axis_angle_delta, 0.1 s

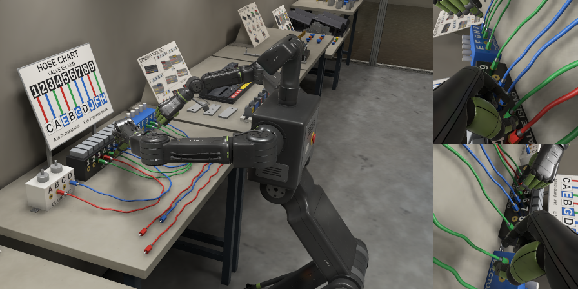R 597 -235 946, 52 -14 -84, 23 97 -2, 14, tips 15 27 124, 15 67 125, 7 43 74, -10 40 66, -22 39 59. L 666 8 911, 57 -2 -82, -1 100 -4, 12, tips 15 -27 124, 15 -66 125, 7 -43 74, -10 -40 63, -22 -40 57. Base. Camera -299 1544 1804, 31 -85 -43, -93 -36 5

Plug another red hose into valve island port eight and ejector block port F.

right position: -2.2 -1.4 -0.2; rotation: -0.05 -0.17 -0.98 8.6; gripper: 1.3; thumb: 0.0 0.0 0.0; index: 0.0 0.0 0.0; middle: 0.0 0.0 0.0; ring: 0.0 0.0 -0.1; little: 0.0 0.0 0.0
left position: -1.5 1.4 2.3; rotation: 0.02 -0.14 0.99 3.6; gripper: 1.2; thumb: 0.1 0.0 0.0; index: 0.0 0.1 0.0; middle: 0.0 0.0 0.1; ring: 0.0 0.0 0.1; little: 0.0 0.0 0.1
base: 0.0 0.0 0.0
